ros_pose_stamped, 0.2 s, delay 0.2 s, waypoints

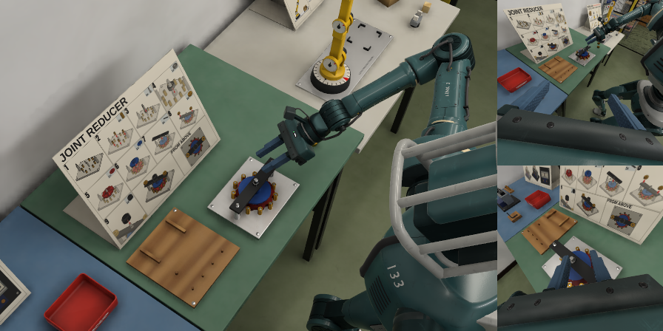R 420 -315 126, 69 41 -60, 51 -86 0, 37. L 368 266 321, 13 -85 -51, -99 -13 -3, 110. Base. Camera 303 569 1363, 10 -57 -82, -97 -24 4
right_pose: {position: {x: 0.4203, y: -0.3146, z: 0.1256}, orientation: {x: -0.862, y: -0.233, z: -0.433, w: 0.119}}
right_gripper: {position: 0.0371}
left_pose: {position: {x: 0.3679, y: 0.2657, z: 0.3209}, orientation: {x: 0.648, y: -0.580, z: 0.381, w: 0.314}}
left_gripper: {position: 0.1100}
base: {forward: 0.0000, left: 0.0000, turn_left: 0.000}

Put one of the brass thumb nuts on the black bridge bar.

right_pose: {position: {x: 0.4205, y: -0.3150, z: 0.1260}, orientation: {x: -0.863, y: -0.236, z: -0.431, w: 0.118}}
right_gripper: {position: 0.0379}
base: {forward: -0.0001, left: -0.0013, turn_left: 0.000}
